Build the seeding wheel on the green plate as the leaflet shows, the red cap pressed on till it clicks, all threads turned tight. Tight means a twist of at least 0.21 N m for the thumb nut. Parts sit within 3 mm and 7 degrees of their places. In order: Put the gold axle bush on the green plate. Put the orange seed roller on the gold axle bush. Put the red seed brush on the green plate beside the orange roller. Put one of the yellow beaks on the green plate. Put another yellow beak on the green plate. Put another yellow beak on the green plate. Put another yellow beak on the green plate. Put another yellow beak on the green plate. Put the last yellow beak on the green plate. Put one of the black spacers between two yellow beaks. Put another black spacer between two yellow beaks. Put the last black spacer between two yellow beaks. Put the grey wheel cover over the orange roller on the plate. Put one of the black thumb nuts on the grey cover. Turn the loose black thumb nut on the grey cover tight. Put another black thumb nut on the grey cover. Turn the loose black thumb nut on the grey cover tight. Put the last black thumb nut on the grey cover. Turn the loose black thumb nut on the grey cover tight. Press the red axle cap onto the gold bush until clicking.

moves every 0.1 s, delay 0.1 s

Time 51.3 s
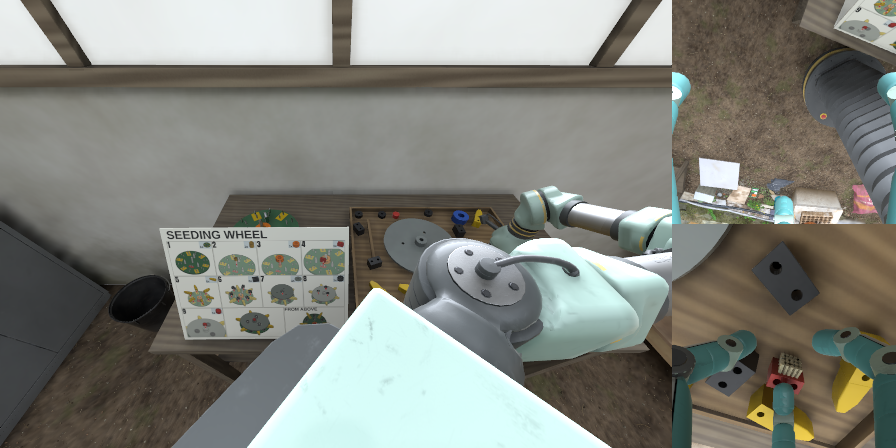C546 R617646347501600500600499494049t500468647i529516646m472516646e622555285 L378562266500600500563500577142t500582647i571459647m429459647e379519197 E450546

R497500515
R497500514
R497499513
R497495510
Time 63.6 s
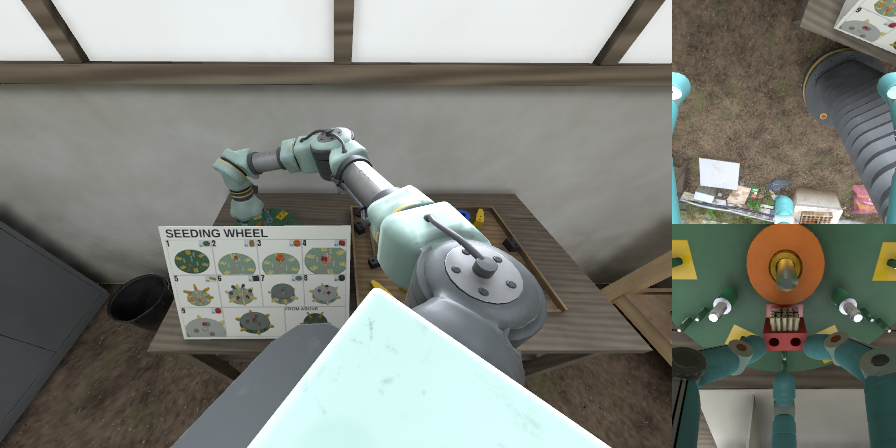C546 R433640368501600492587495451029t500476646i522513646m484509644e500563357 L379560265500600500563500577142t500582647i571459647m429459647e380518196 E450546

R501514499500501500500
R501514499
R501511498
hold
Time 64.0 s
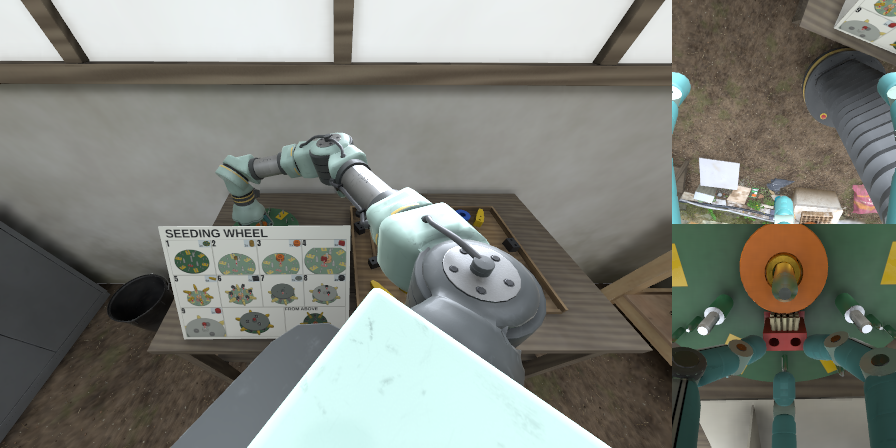C546 R433645368501600492587495451029t500476646i522513646m484509644e499566356 L379560265500600500563500577142t500582647i571459647m429459647e380518196 E450546

hold
R501500499
hold
hold
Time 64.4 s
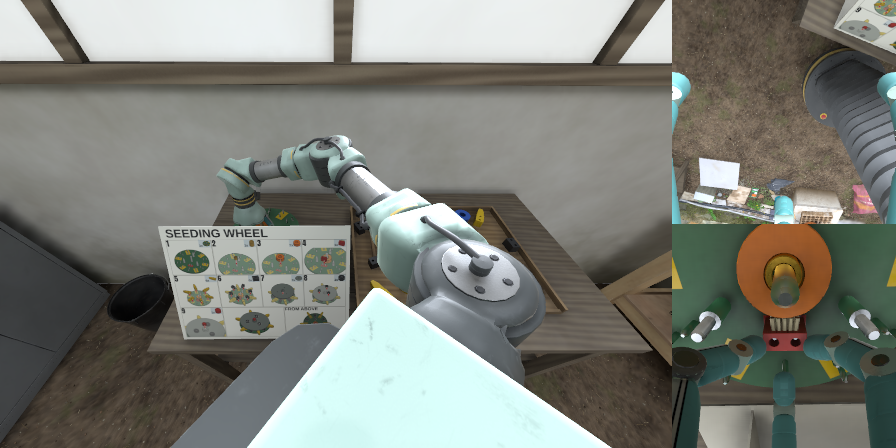C546 R433646368500600492587496451029t500476646i522513646m484509644e499566356 L379560265500600500563500577142t500582647i571459647m429459647e380518196 E450546

hold
Rt500502499i498496499
Rt500499500i500499500
Rt500498500i501501500m499501500
Rt500497500i502501500m497502500
Rt500497500i503501500m496502500
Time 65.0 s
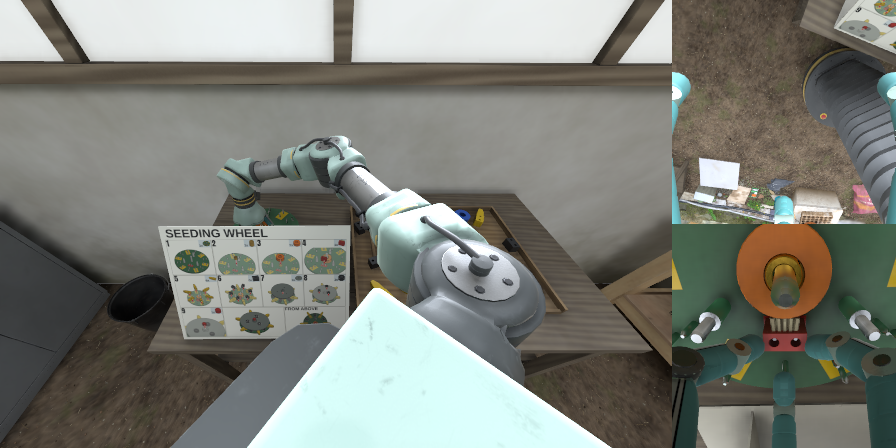C546 R433646368501600492587495451033t500474646i523514646m483510644e499566356 L379560265500600500563500577142t500582647i571459647m429459647e380518196 E450546

hold
Rm496502501
Rt500499500m495503501
Rm495503502
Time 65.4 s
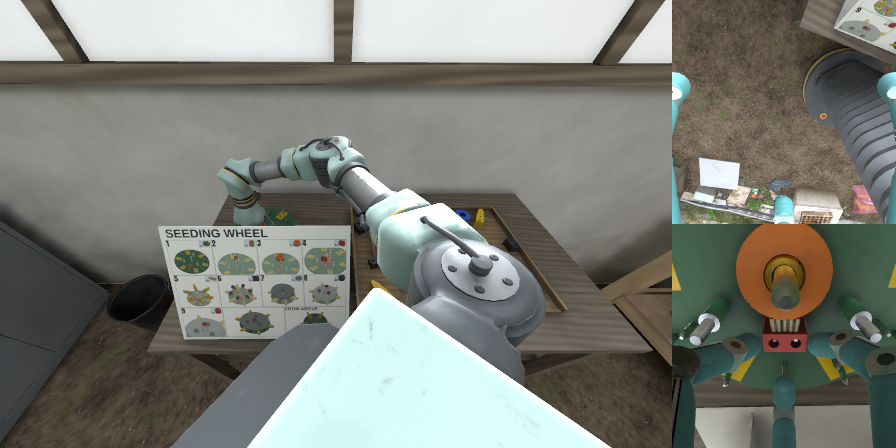C546 R433646368501600492587495451039t500471646i525515646m479512645e499566356 L379560265500600500563500577142t500582647i571459647m429459647e380518196 E450546

hold
Rm497502501
Rm497502501
hold
Rm498501501
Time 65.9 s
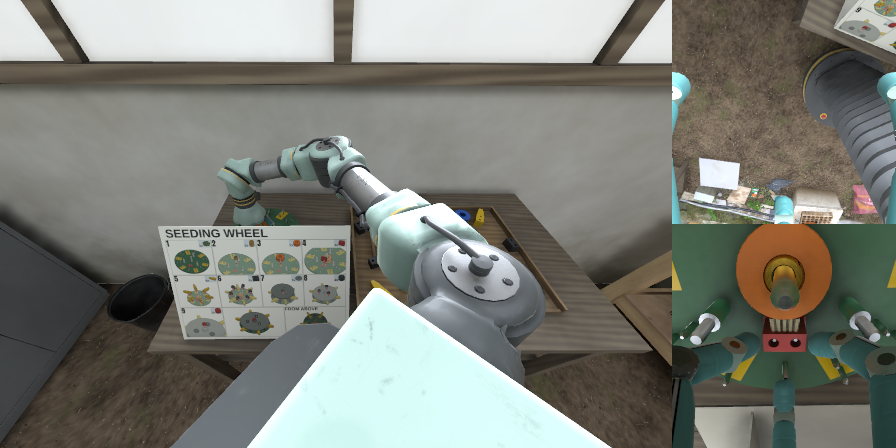C546 R433646368501600492587495450043t500471646i525515646m474515646e499566356 L379560265500600500563500577142t500582647i571459647m429459647e380518196 E450546

hold
R503490498
R508474498500501500500
R523463497500503500500t500498500i501501500m499500500
R546463495500505500500
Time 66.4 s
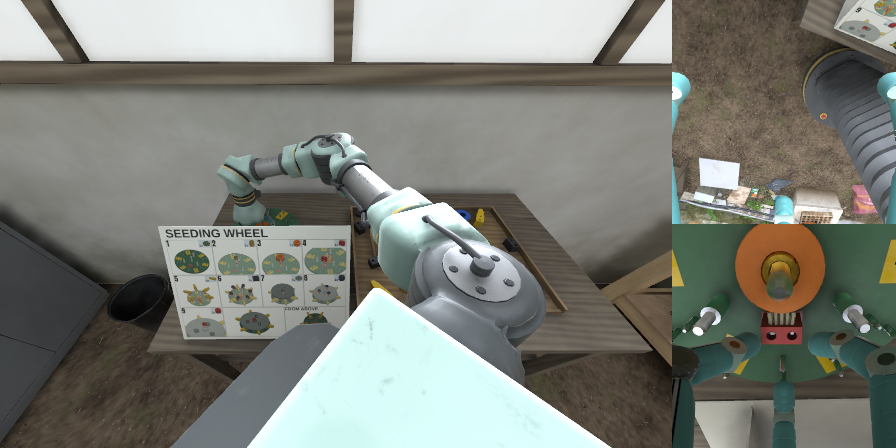C546 R435641367500600492586495450043t500471646i526515646m474515647e502563357 L379561265500600500563500577142t500582647i571459647m429459647e380518196 E450546

R568472493501508500500
R581483492501509500500
R587491491501510499500
R588496491500510499500
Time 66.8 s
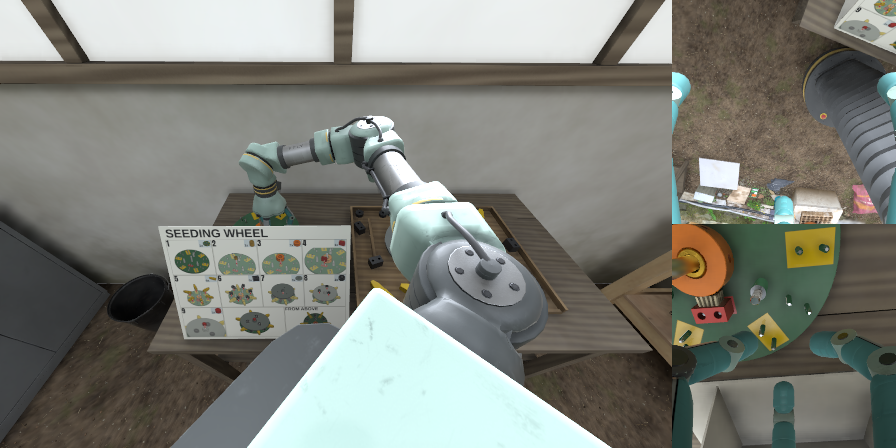C546 R458634366499600493581496442046t500469646i526516646m473515647e527558363 L379560265500600500563500577142t500582647i571459647m429459647e380518196 E450546

R588498490500511499500
R587499490500511499500
R588500490501511499500
R588500490501510499500
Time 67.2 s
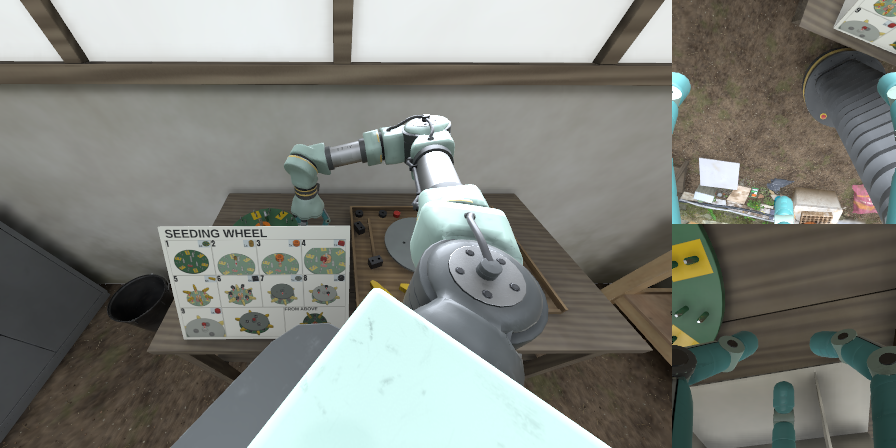C546 R486634364499600494574496433046t500469646i526516646m473515647e554557360 L379560265500600500563500577142t500582647i571459647m429459647e380518196 E450546

R588500490501510499500
R587499490501510499500
R587499490500511499500
R587499490501511499500
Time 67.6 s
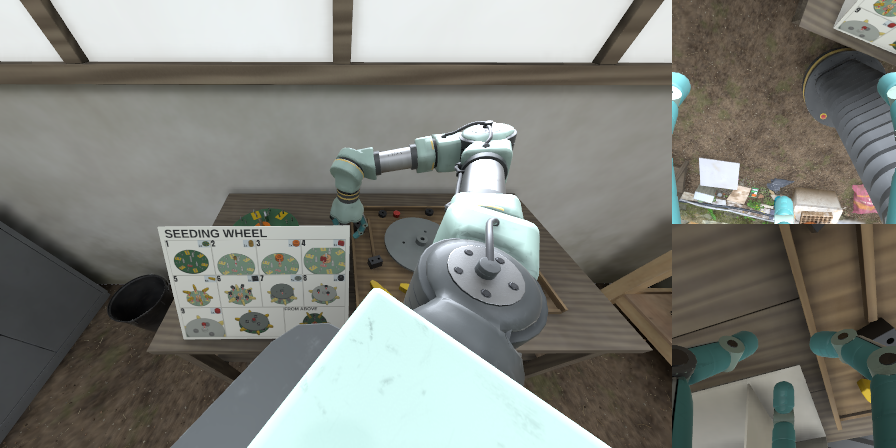C546 R513634362499600495566497425046t500469646i526516646m473515647e580557349 L379560265500600500563500577142t500582647i571459647m429459647e379518196 E450546

R587500490501511499500e567497443
R588500490501510499500e562498440
R587500490501510499500e556498437
R587500490501510499500
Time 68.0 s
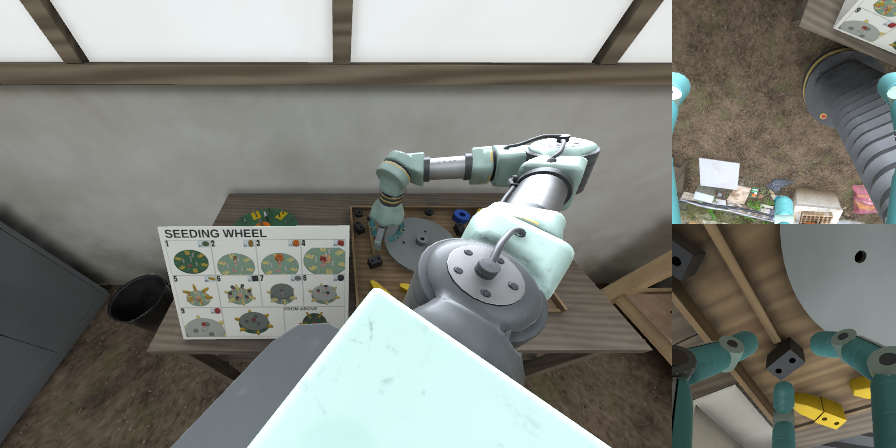C546 R541635360499600496556497417046t500469646i526516646m473515647e602556330 L379560265500600500563500577142t500582647i571459647m429459647e379518196 E450546

R587500490501511499500
R588499491501511499500e535492438
R588499491501511499500e530492439
R588499491501510500500e524493443
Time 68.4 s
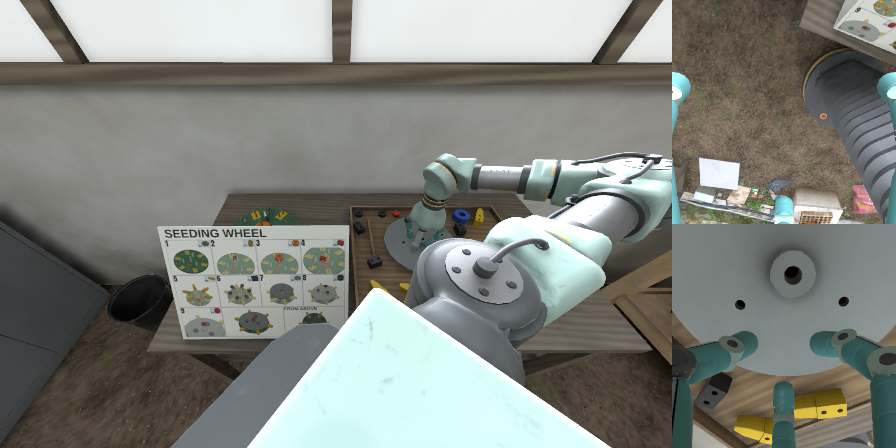C546 R569635358499600497546498411046t500469646i526516646m473515647e614554310 L379560265500600500563500577142t500582647i571459647m429459647e379518197 E450546

R587500490501510500500e518493450
R588500490501510499500e513494457
R587500490501511499500e510496463
R588501490501511499500e507498470
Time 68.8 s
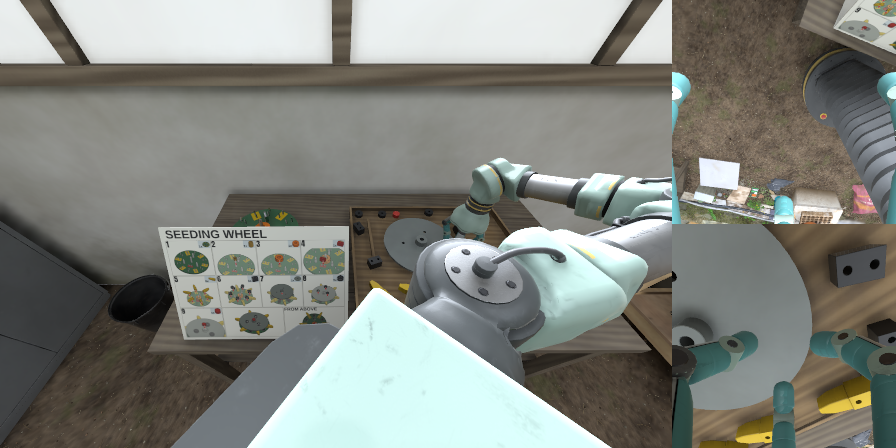C546 R596636356499600498536498407046t500469646i526516646m473515647e620552295 L378561265500600500563500577142t500582647i571459647m429459647e379518197 E450546

R587501490501511499500e505501477
R586504490501510499500e503504485
R578509491501509499500e502511491
R567516492502508499500
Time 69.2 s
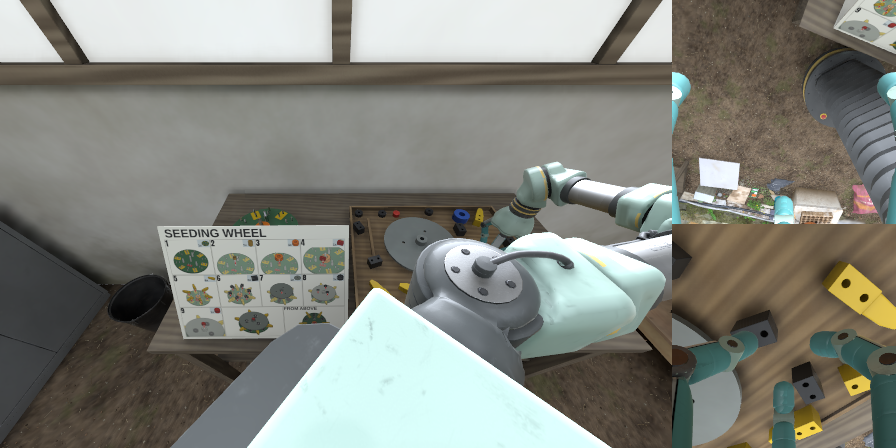C546 R623637353499600499525499403046t500469646i526516646m473515647e621552288 L378560265500600500563500577142t500582647i571459647m429459647e379518197 E450546

R549523494501506499500
R529527496
R512523498
R504514499
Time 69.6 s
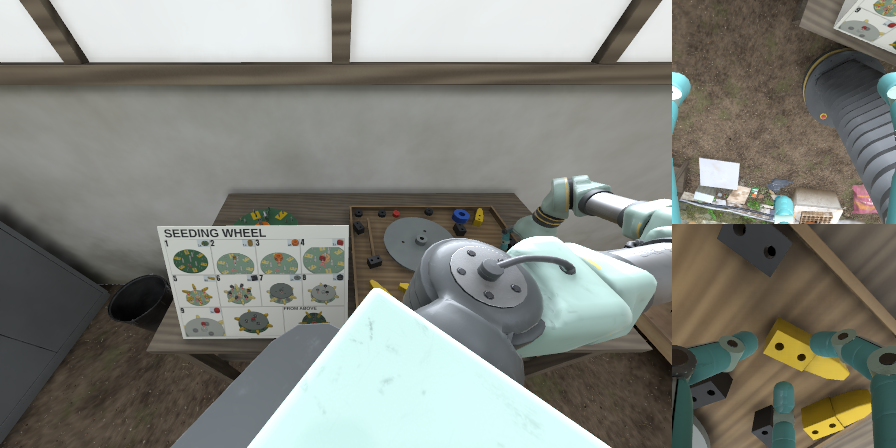C546 R635645352499600500520500402046t500469646i526516646m473515647e621559289 L378560265500600500563500577142t500582647i571459647m429459647e379518197 E450546

hold
R500501498
hold
hold
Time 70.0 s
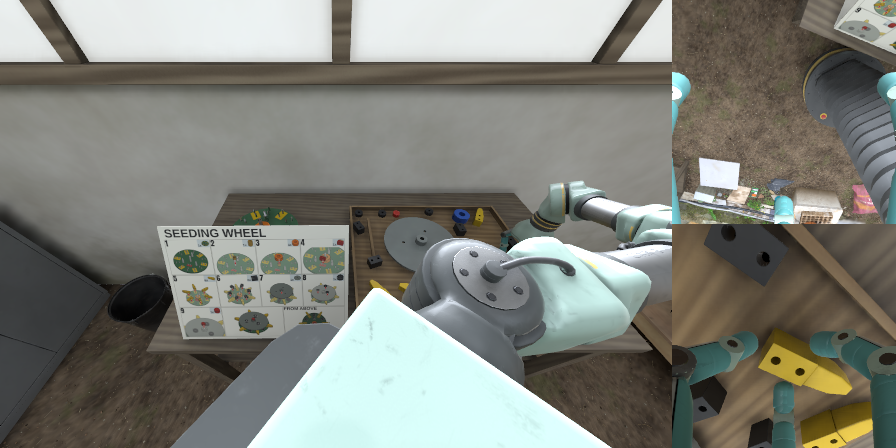C546 R636647352500600500520500402046t500469646i526516646m473515647e621560290 L378560265500600500563500577142t500582647i571459647m429459647e379518197 E450546

hold
R499499499501500500500
Rt500504500i497498500m504498500
R499498499m505497500
R499498499t500504500i496498500
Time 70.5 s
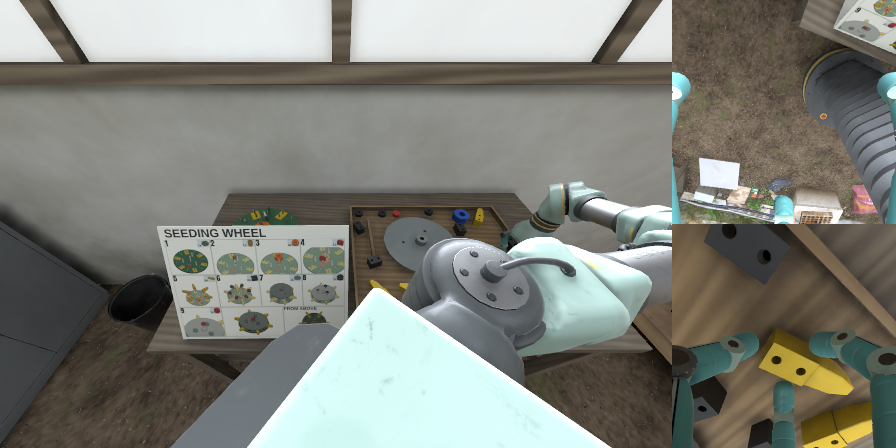C546 R635647352500600500520500402040t500472646i525515646m476514647e621560289 L378560265500600500563500577142t500582647i571459647m429459647e379518197 E450546

Rt500504500i496498500m505497500
Rt500504500i496498500m505497500
Rt500504500i496497500m505497500
Rt500504500i496497500m505497499
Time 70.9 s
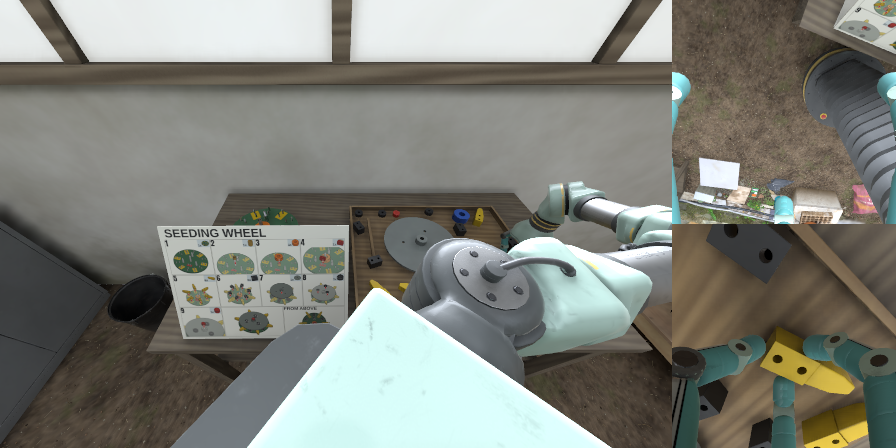C546 R635647352500600500520500402030t500477646i521512646m481511647e621560289 L378560265500600500563500577142t500582647i571459647m429459647e379518197 E450546

Rt500504500i501500500m501500499
Rt500501500i498499499m503499499
Rt500503498i493497497m507496497
R499496499t500505498i489494496m510494496
